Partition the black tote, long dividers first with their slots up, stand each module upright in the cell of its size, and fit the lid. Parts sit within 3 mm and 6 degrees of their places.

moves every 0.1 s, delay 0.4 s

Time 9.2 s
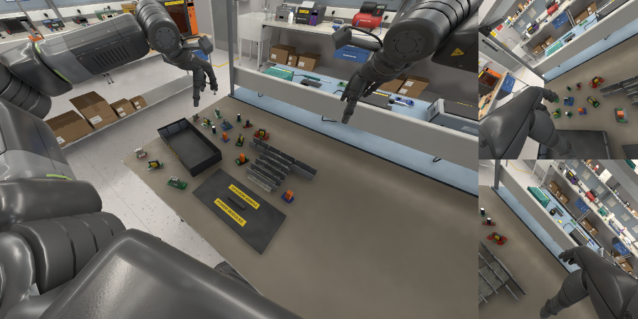C550 R577559353500600500539500592096t515488623i521606624m504606625r487607622l472604602e612514264 L474565383500600500461500408096t515512623i523395624m505394625r488444607l476434607e399531318 E523549

R506499492500501500500 L509504497500501500500t500493501i500511501m500508500
R512499484500503500500 L519510494501502500500t500489501i501514501m500512500
R522499473500505500500 L533518491501504500500t500487501i501512500m500512500
R530499464500507500500 L545525488501505499500t500488500i500511500m500512500
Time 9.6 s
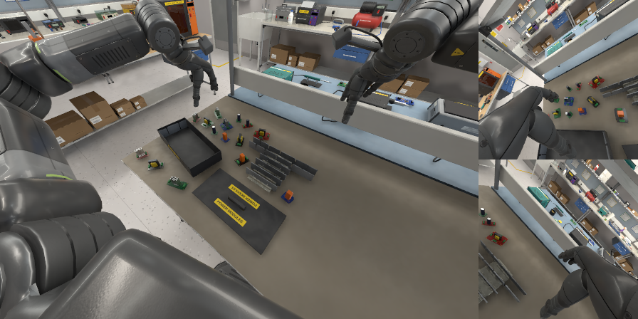C550 R577559353500600500539500592096t515488623i521606624m504606625r487607622l472604602e612514264 L474565383500600500461500408096t515512623i523394624m506394625r490460568l478461563e399531318 E523549

R538499455500509500500 L555532486501506499500t500488500i500511500m500512500e529497521
R541499449500510500500 L560535484502506499500t500488500i500511500m500512500
R542498448500510500500 L561535484502507499500t500488500i500512500m500512500
R543499447500510500500 L562537484501507499500t500490500i500512500m500512500
